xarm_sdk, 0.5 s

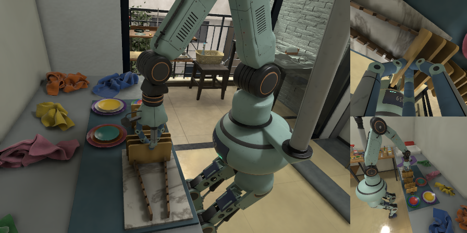R 352 103 107, 0 2 -100, 2 -100 -2, 1, tips 0 -13 146, 6 4 144, -5 4 145. Base. Camera 439 627 548, -24 -81 -53, -97 23 9
arm.set_servo_cartesian([352.2, 103.3, 107.2, -179.1, -0.1, 0.9])
arm.set_gripper_position(8)
arm.move_thumb(0.0, -12.5, 145.8)
arm.move_index(6.2, 4.3, 144.4)
arm.move_middle(-4.6, 3.9, 145.5)
base.move(0.0, 0.0, 0.0)

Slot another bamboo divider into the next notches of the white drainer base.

arm.set_servo_cartesian([352.2, 104.3, 102.6, -178.6, -0.1, 1.0])
arm.set_gripper_position(37)
arm.move_thumb(0.0, -14.3, 145.9)
arm.move_index(7.9, 5.0, 144.7)
arm.move_middle(-6.2, 4.6, 145.6)
base.move(-0.2, -0.1, 0.0)
